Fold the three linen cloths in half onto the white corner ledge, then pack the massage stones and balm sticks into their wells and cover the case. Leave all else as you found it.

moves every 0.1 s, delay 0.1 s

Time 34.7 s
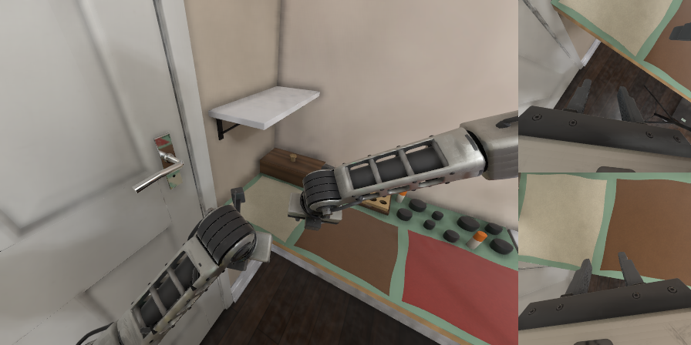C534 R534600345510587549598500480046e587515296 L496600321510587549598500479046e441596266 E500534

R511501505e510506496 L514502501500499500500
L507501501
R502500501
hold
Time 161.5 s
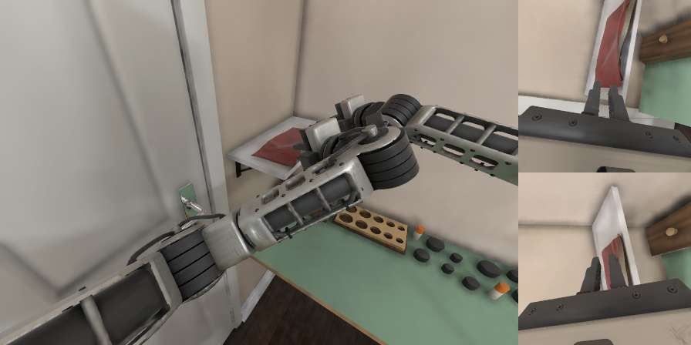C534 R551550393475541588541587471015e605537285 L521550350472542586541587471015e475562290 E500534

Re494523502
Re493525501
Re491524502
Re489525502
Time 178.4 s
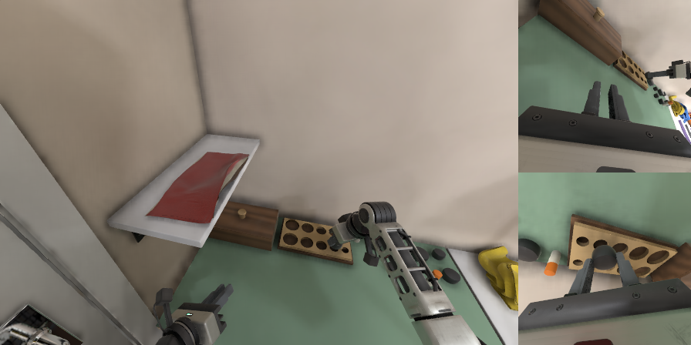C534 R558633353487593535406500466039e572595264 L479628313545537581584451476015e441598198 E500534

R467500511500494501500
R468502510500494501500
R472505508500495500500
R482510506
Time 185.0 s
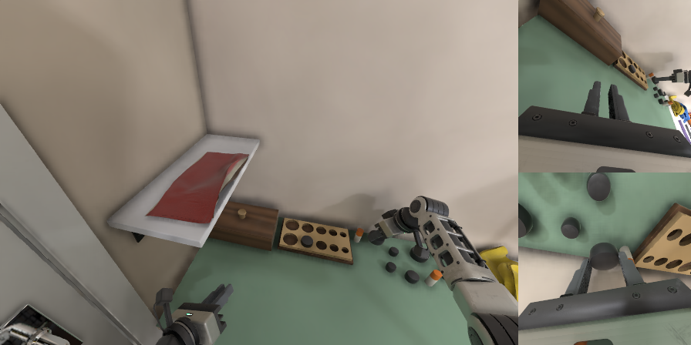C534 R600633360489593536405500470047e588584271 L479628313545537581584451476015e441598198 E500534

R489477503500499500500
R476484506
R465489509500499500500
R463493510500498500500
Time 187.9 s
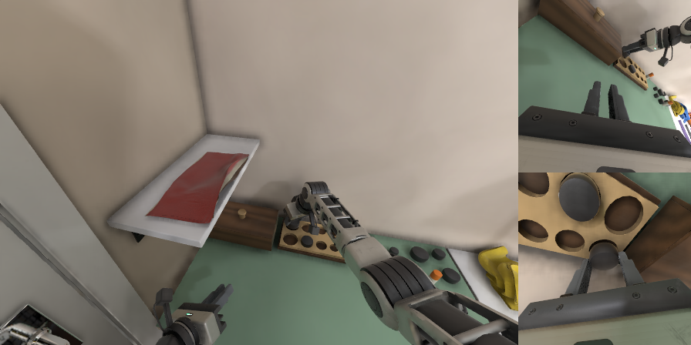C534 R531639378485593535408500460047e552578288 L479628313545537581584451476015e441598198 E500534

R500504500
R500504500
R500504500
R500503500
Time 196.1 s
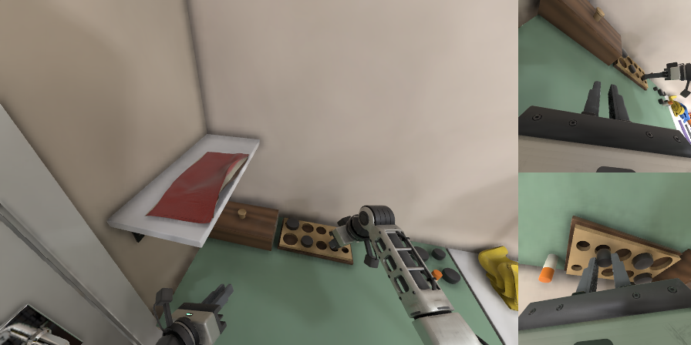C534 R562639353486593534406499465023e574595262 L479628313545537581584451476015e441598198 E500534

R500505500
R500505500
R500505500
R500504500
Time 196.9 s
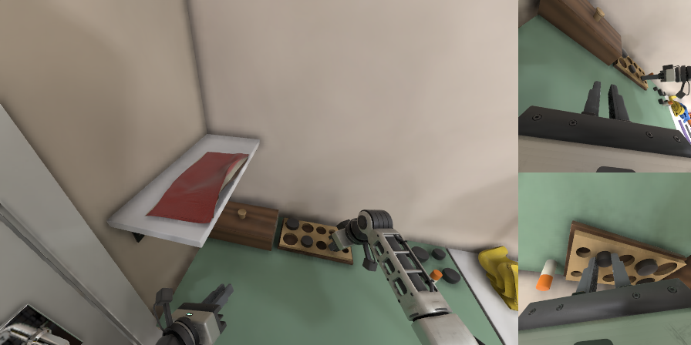C534 R562642353486593535406499465023e574596262 L479628313545537581584451476015e441598198 E500534

hold
hold
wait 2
R500492500
R502483500500501500500
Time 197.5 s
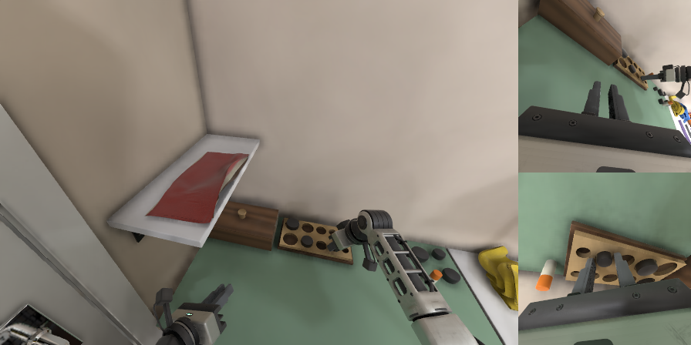C534 R562642353486593534406499465032e574596262 L479628313545537581584451476015e441598198 E500534

R512478500501503500500
R523479499500505500503
R533485498500506500500
R539491499500506500500
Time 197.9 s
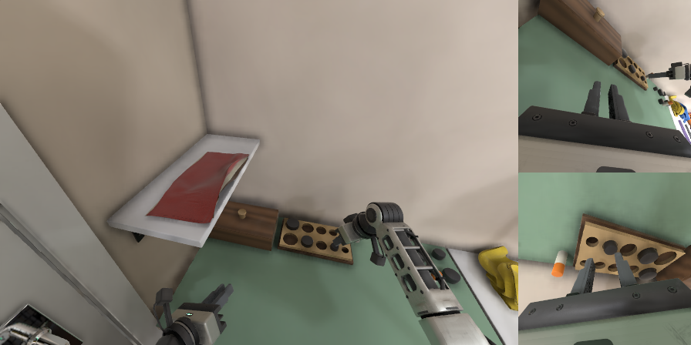C534 R569633352488593536405500470035e579594262 L479628313545537581584451476015e441598198 E500534

R541497499500507500500
R541499499500508500503
R540501498500508500500
R540500498500508499500
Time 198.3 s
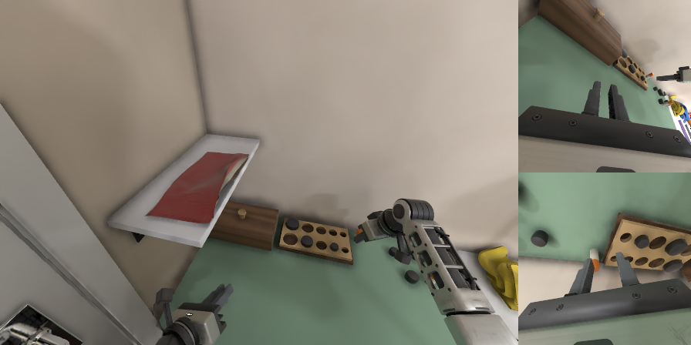C534 R587631352492593537402500480038e585592261 L479628313545537581584451476015e441598198 E500534

R539501499500508499500
R539504499500507500500
R537511499500505500500
R532517499501504500500
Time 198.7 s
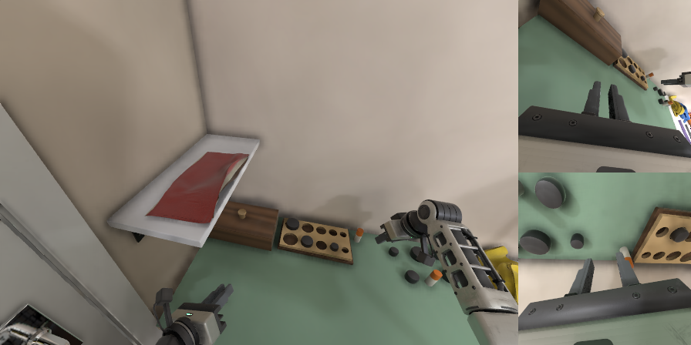C534 R604633351496593537400500491038e590589261 L479628313545537581584451476015e441598198 E500534

R520519499
R508518499500501499500
R503516500
R502515500
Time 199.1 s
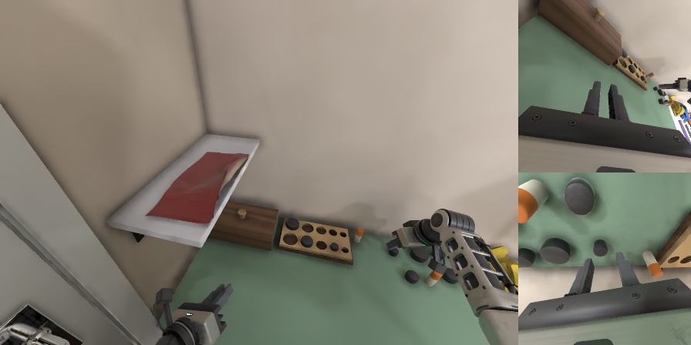C534 R612642351498593538400500494038e590588262 L479628313545537581584451476015e441598198 E500534

R501512500
R501508500
R501504500
hold
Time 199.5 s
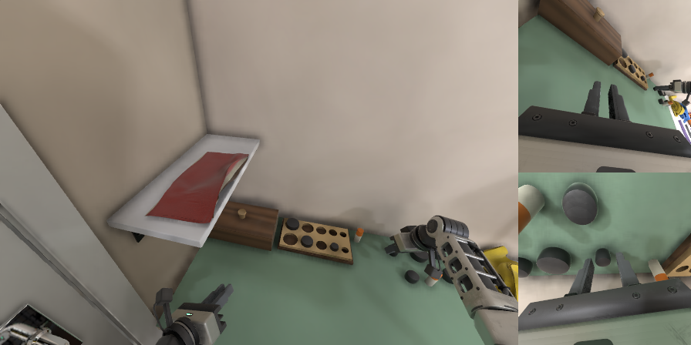C534 R613645351498593538400500494038e590588262 L479628313545537581584451476015e441598198 E500534

hold
R500500500500500500495
hold
R500500500500500500495
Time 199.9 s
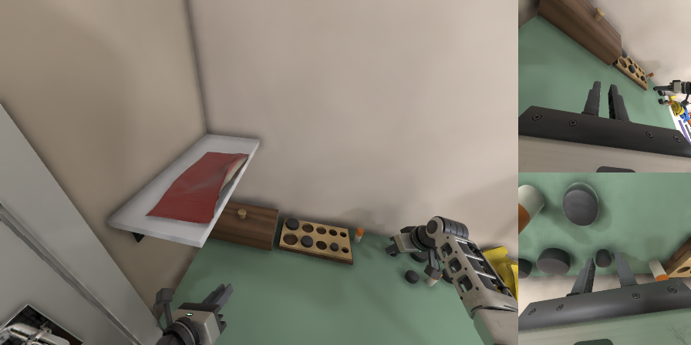C534 R613646351498593538400500494029e590588262 L479628313545537581584451476015e441598198 E500534

hold
R500500500500500500495
hold
R500500500500500500495
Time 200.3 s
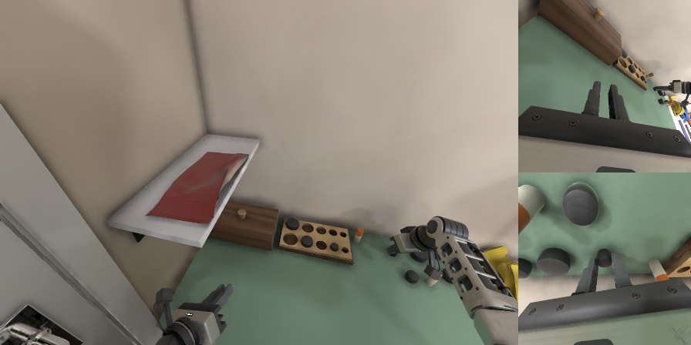C534 R613646351498593538400500494023e590588262 L479628313545537581584451476015e441598198 E500534

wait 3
R500492500500500500495
R500484500
R499476500
R496472501500499501500
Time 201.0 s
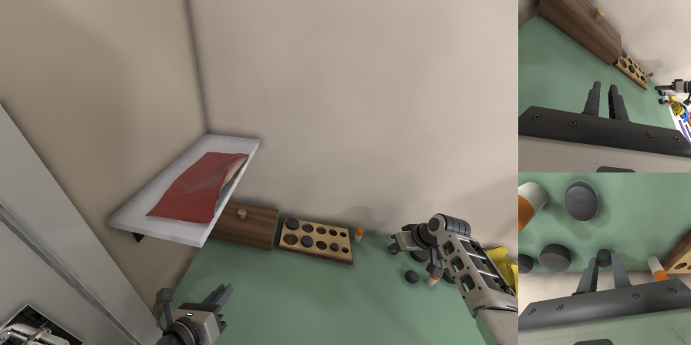C534 R612641351498593538400501494023e591588261 L479628313545537581584451476015e441598198 E500534

R489472505500497501500
R480474508500496500500
R473481511500495500500
R470488512500495500500
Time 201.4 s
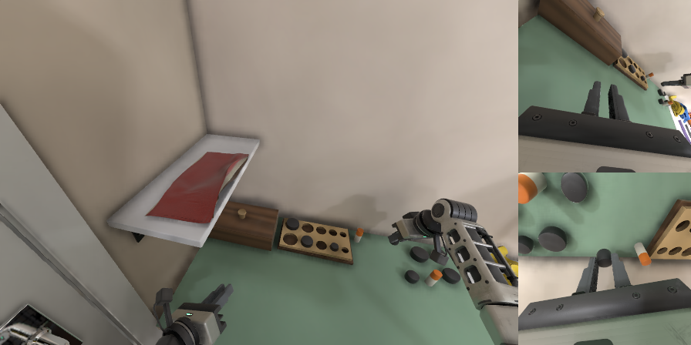C534 R606629353496592538401500490023e590587264 L479628313545537581584451476015e441598198 E500534

R469494512499494500500
R468498512500493500500
R467500512500493500500
R468500512500493500500
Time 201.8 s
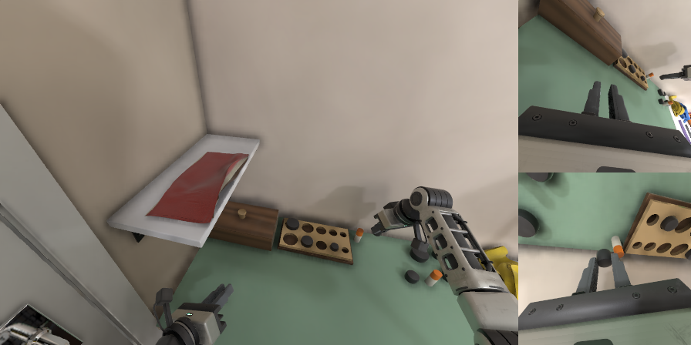C534 R592627359493593537402500480023e585587268 L479628313545537581584451476015e441598198 E500534

R468500512500493501500
R468500512500493501500
R469504512500494500500
R470509511500495500500
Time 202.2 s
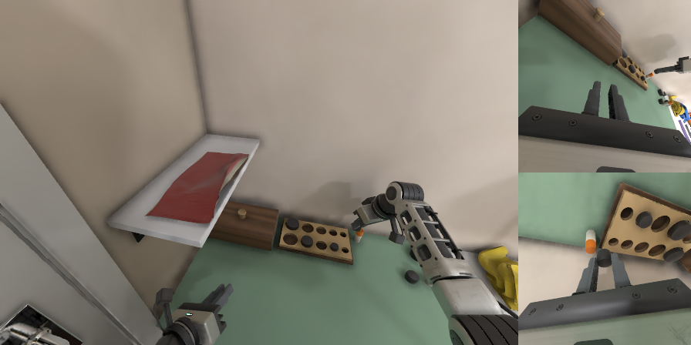C534 R578627364488593536405500470023e580586274 L479628313545537581584451476015e441598198 E500534

R473515510500496500500
R477520508500497500500
R485520505
R493516503
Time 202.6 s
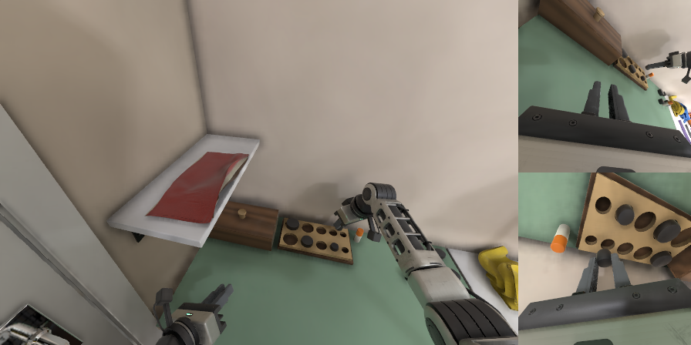C534 R567636368487593535406500465023e574586277 L479628313545537581584451476015e441598198 E500534

R498509501
hold
hold
hold
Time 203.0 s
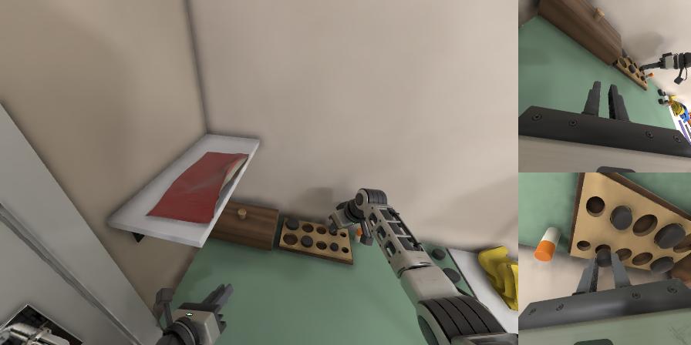C534 R566638368487593535406500465023e573586277 L479628313545537581584451476015e441598198 E500534

R500500500
R500502500
R500504500
R500505500
R500505500
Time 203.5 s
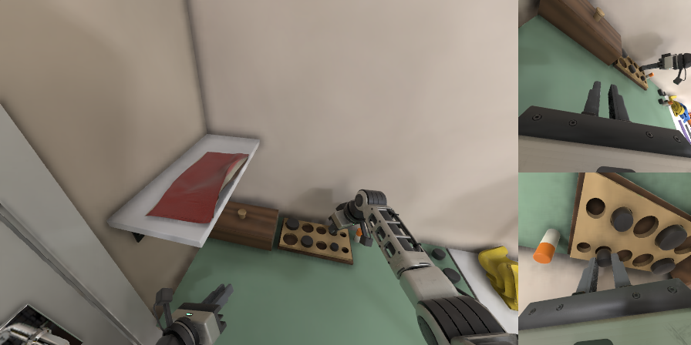C534 R566639368487593535406500465023e573586277 L479628313545537581584451476015e441598198 E500534

R500505500
R500504500
R500503500
R500503500
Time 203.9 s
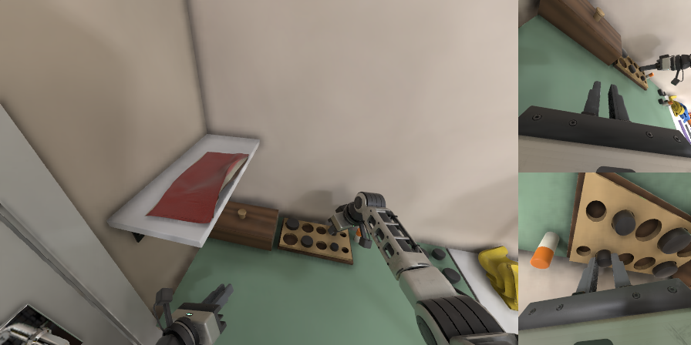C534 R566641368487593535406500465023e572586277 L479628313545537581584451476015e441598198 E500534

hold
R500501500500500500510
R500500500500500500509
hold
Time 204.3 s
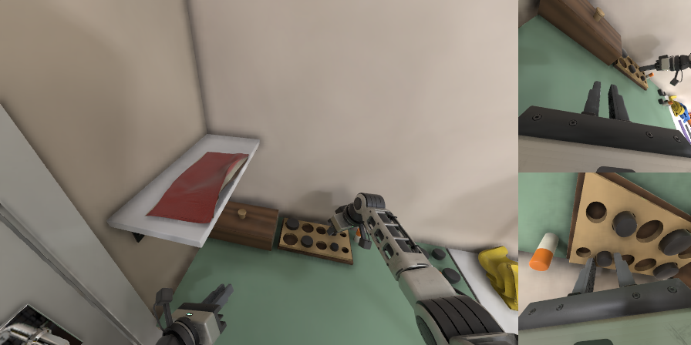C534 R566642368487593535406500465032e572586277 L479628313545537581584451476015e441598198 E500534

hold
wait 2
R500492500
R501483499
R508477495500504500500
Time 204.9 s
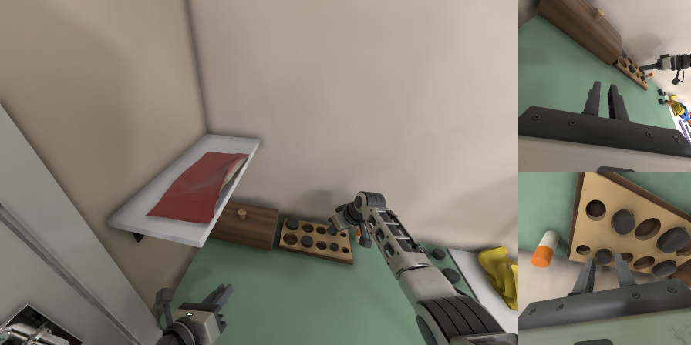C534 R567637368487593535406500466032e573586277 L479628313545537581584451476015e441598198 E500534

R517475489500508500503
R525479484500509500500e511508484
R529486480500509500500
R530493479500511500500
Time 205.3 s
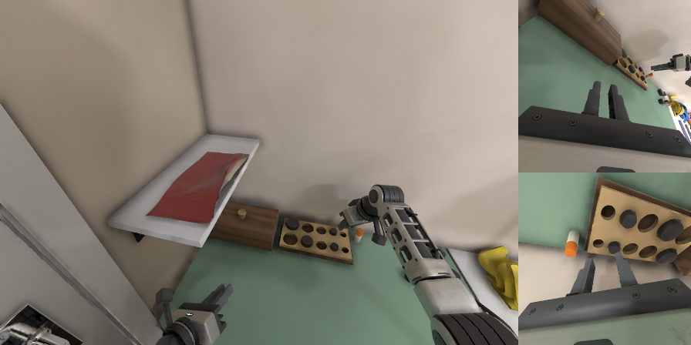C534 R576629362491593537403500477035e578589270 L479628313545537581584451476015e441598198 E500534

R530498479500512500500
R531501479500512500500
R532501479500512500500
R531500479500512500500
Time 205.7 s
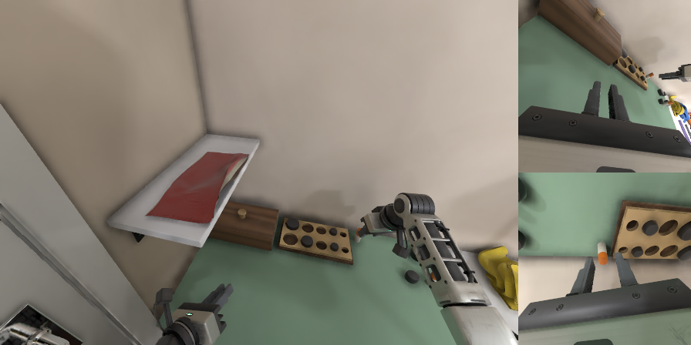C534 R590629352498593538400500496035e583592261 L479628313545537581584451476015e441598198 E500534

R532500478499512500500
R532500478499512500500
R533500478500513499503
R532501477500513499500
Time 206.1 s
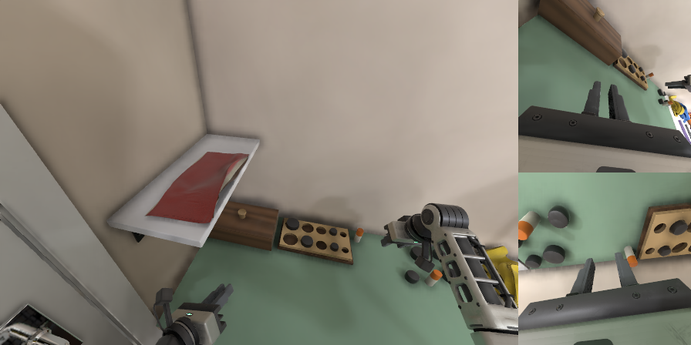C534 R604629343506593537401500515038e588594253 L479628313545537581584451476015e441598198 E500534

R532501477500512500500
R533501477500511500500
R533501478500510500500
R531504479500509500500
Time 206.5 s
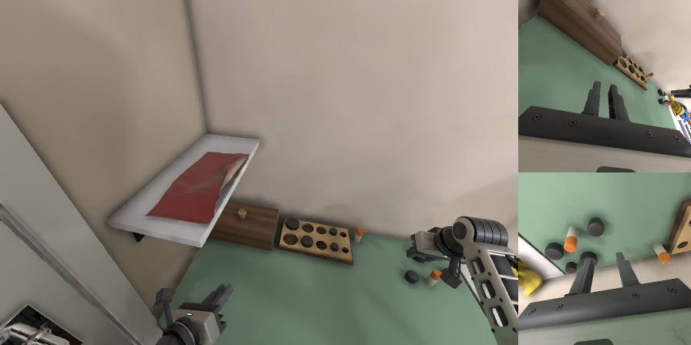C534 R620629332512592536406500533038e591594246 L479628313545537581584451476015e441598198 E500534

R526509481500507500500
R516514488499504500500
R507517495
R502518499
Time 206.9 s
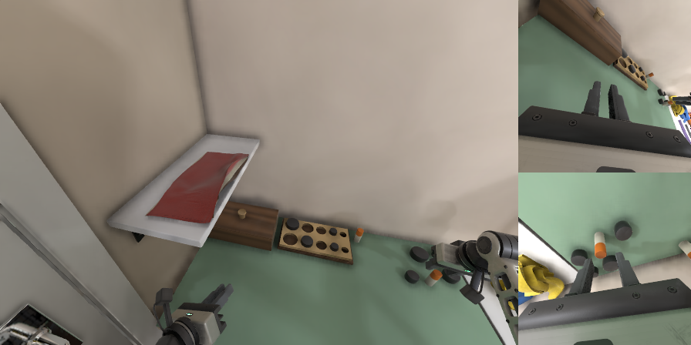C534 R626634327514593535407500538038e592594242 L479628313545537581584451476015e441598198 E500534

R501517499
R501513499
R501509499
R500505499
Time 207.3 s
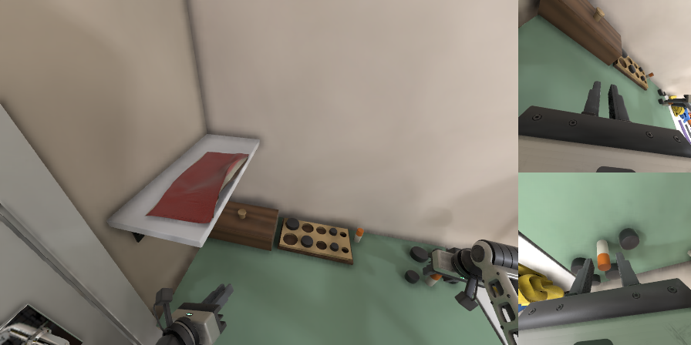C534 R627640327514593534407500538038e591595241 L479628313545537581584451476015e441598198 E500534

hold
hold
R500500501501500500496
hold
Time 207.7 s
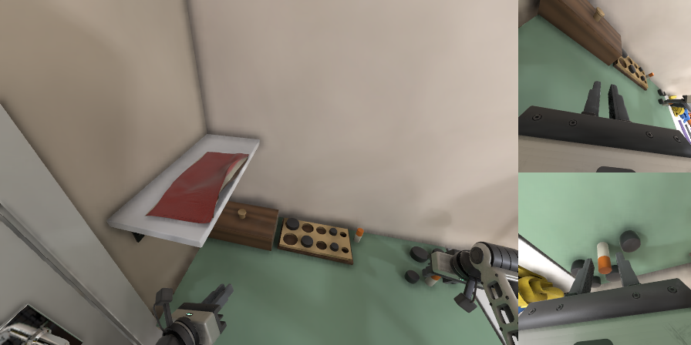C534 R627641327514593535407500538034e591595241 L479628313545537581584451476015e441598198 E500534

R500500500500500500496
hold
R500499500500500500496
hold
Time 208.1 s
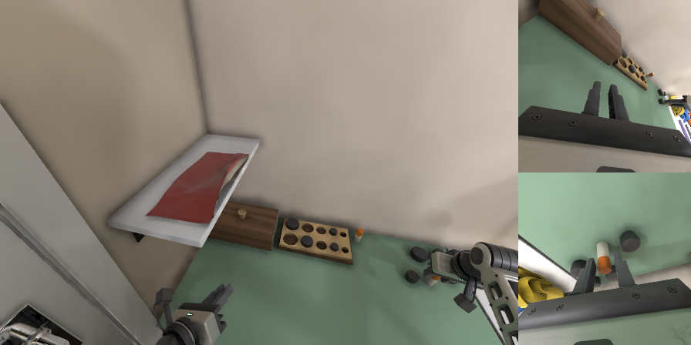C534 R626641327514593535407500538027e591595241 L479628313545537581584451476015e441598198 E500534

R500500500500500500496
hold
R500500500500500500496
hold
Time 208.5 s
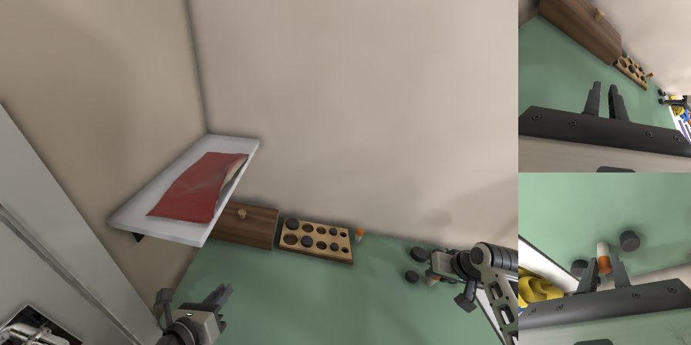C534 R626641327514593535407500538020e591595241 L479628313545537581584451476015e441598198 E500534

R500500500500500500496
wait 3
R500492500
R500484500
R498476502500499500500
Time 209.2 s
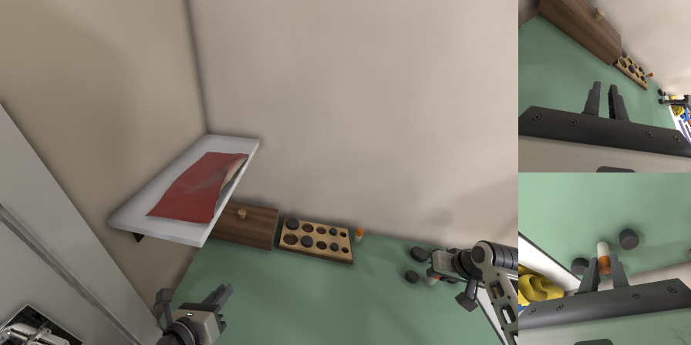C534 R626636327514593535407500538020e592595241 L479628313545537581584451476015e441598198 E500534

R494472505500498500500
R486471511500497500500
R479474516500496500500
R476482519499495500500
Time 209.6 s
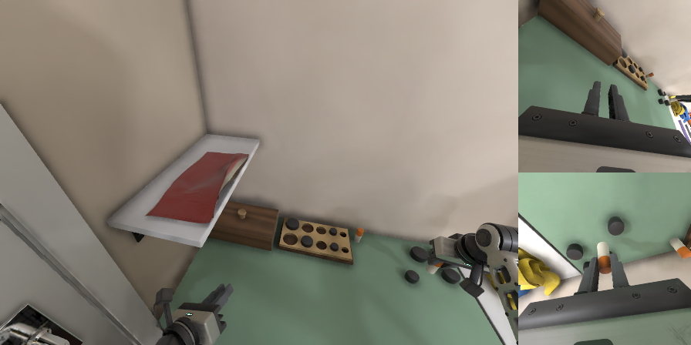C534 R621625331513593536406500534020e593593245 L479628313545537581584451476015e441598198 E500534

R476491519500494500500
R476497519500494500500
R475499520500494500500
R473500520500493500500
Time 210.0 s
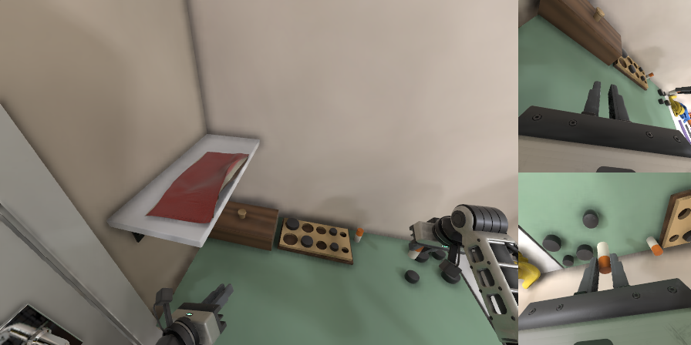C534 R609623341509593536403500524020e591592252 L479628313545537581584451476015e441598198 E500534

R472500521500493500500
R472500522500493500500
R472500522500493500500
R472500522501493500500
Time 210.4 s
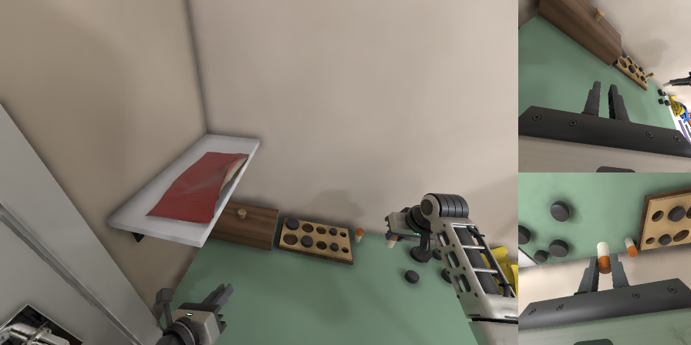C534 R596623350506593537401501513020e586592260 L479628313545537581584451476015e441598198 E500534

R471500522501493501500
R471500521500494501500
R472500521500494500500
R472503522500495500500
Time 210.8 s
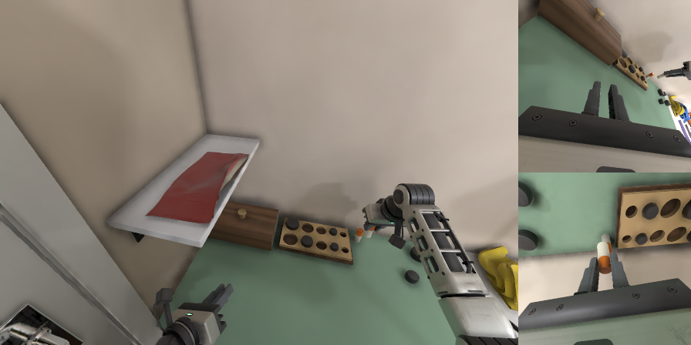C534 R585623359502593537400500505020e581590268 L479628313545537581584451476015e441598198 E500534

R471507522500496500500
R477512517500497500500
R486517511500498500500
R493520505
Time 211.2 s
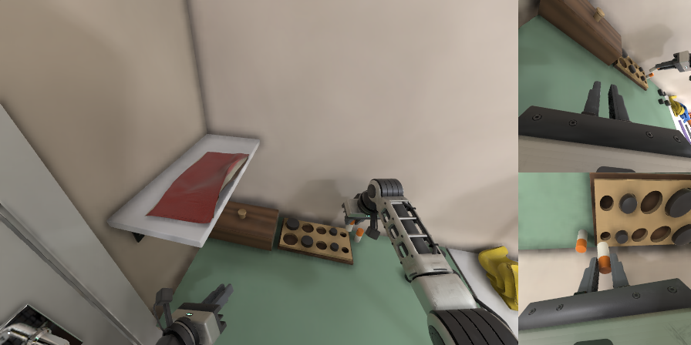C534 R575628366500593537400500500020e575588274 L479628313545537581584451476015e441598198 E500534

R497518502501499500500
R499512500
hold
hold
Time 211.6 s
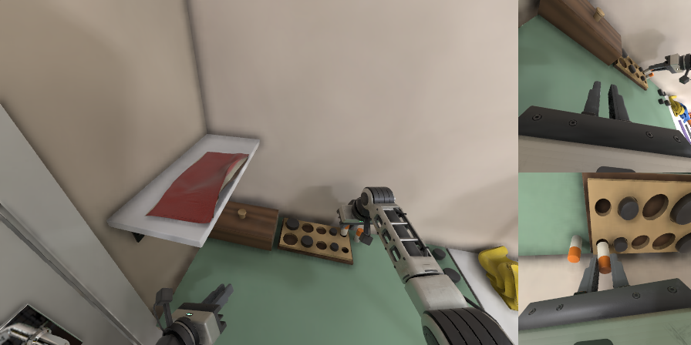C534 R575633367500593538400500499020e574588274 L479628313545537581584451476015e441598198 E500534

hold
R501501500
R501502501
R500503501
R499504501
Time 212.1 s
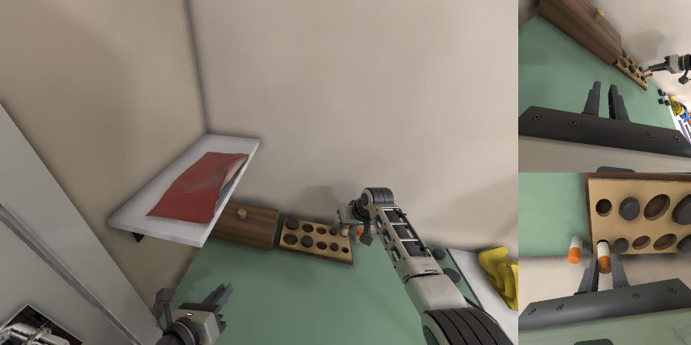C534 R575634367500593537400500499020e574588274 L479628313545537581584451476015e441598198 E500534

R500505500
R500505500
R500507500
R500497500
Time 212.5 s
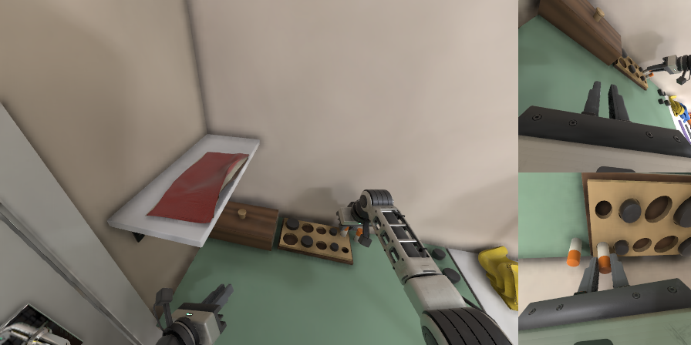C534 R575636367500593537400500499020e573588274 L479628313545537581584451476015e441598198 E500534

hold
hold
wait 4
R500500499
hold
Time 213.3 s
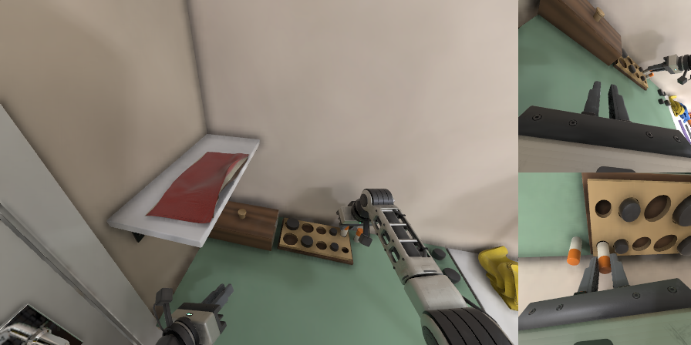C534 R575635367500593538400500499020e574588274 L479628313545537581584451476015e441598198 E500534

hold
R500501499
R500502499
R500503500
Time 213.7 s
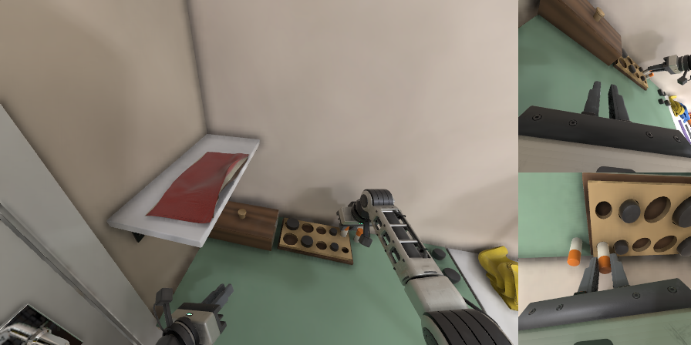C534 R575635366500593538400500499020e574589274 L479628313545537581584451476015e441598198 E500534

R500504500
R500504500
R500504500
hold
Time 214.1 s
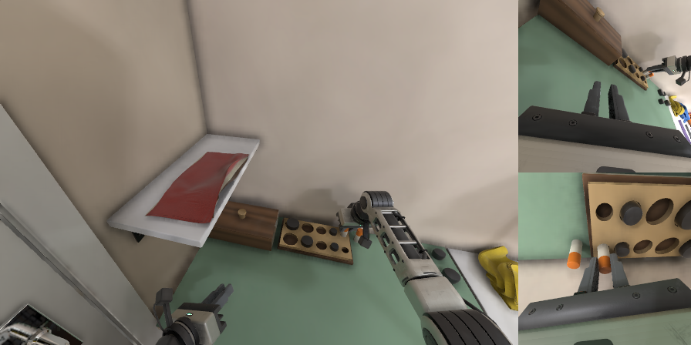C534 R575637366500593537400500499020e574589274 L479628313545537581584451476015e441598198 E500534

R500501500
R500500500500500500510
hold
hold
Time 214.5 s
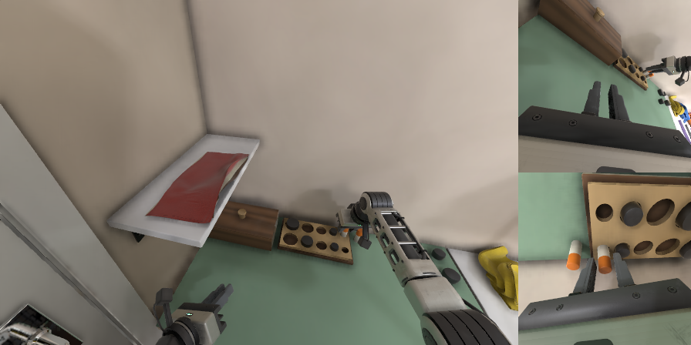C534 R575637366500593537400500499030e574589274 L479628313545537581584451476015e441598198 E500534

hold
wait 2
R500491497
R500481492
R503478487
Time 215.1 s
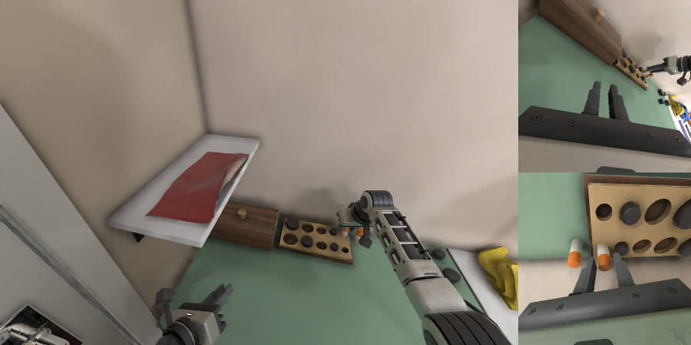C534 R575632364500593538400500499030e575589272 L479628313545537581584451476015e441598198 E500534

R508481484500501500505
R519488480
R530494477499501500506
R534498476
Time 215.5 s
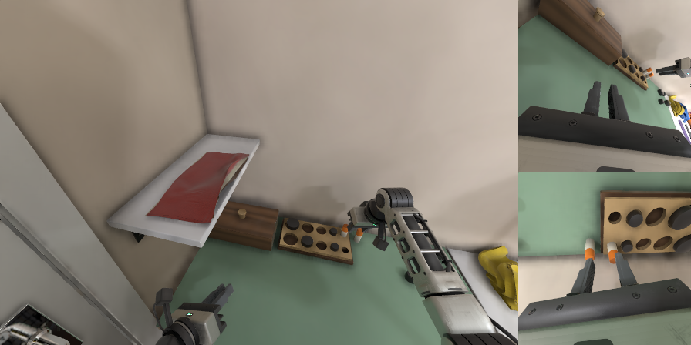C534 R585627355501593537400500501038e581592265 L479628313545537581584451476015e441598198 E500534

R533499476500501500504
R531500476
R531500475500501500504
R530500476500502500500
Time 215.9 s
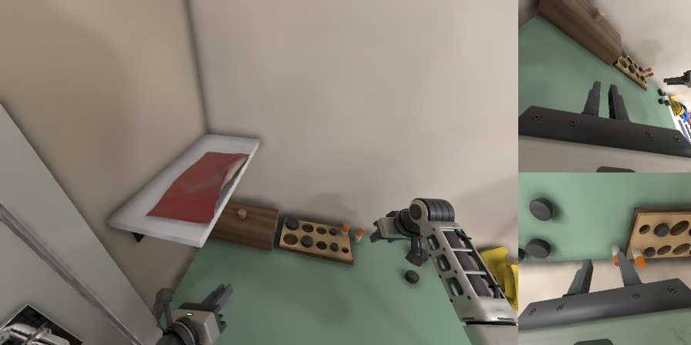C534 R597627345501593538400500502046e589593255 L479628313545537581584451476015e441598198 E500534

R529501477
R527506477500501500500
R525512478
R522522480
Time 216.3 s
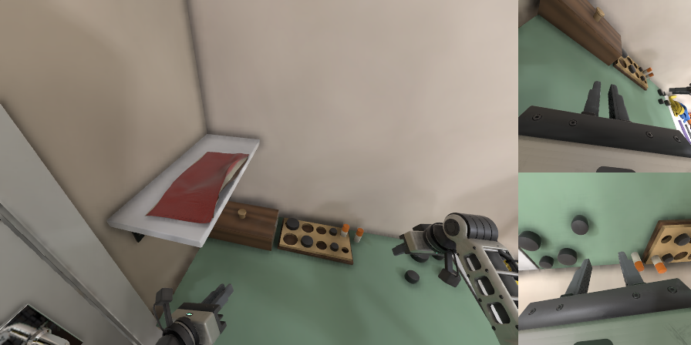C534 R609629335502593538400500504046e594593245 L479628313545537581584451476015e441598198 E500534

R518530484
R511528490500501500500
R505521495
R502516497
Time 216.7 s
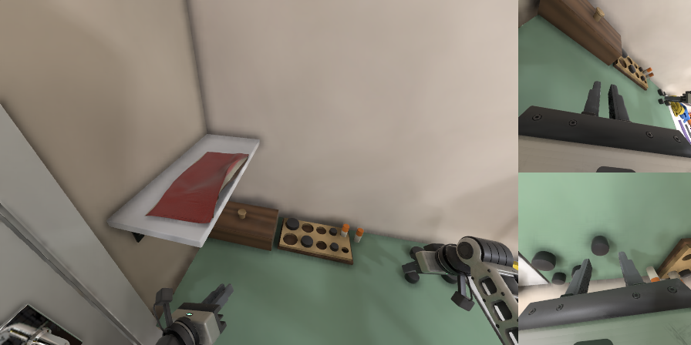C534 R614641330502593538400500504046e594594240 L479628313545537581584451476015e441598198 E500534

R501513498
R501510499
R501507499
R501504500
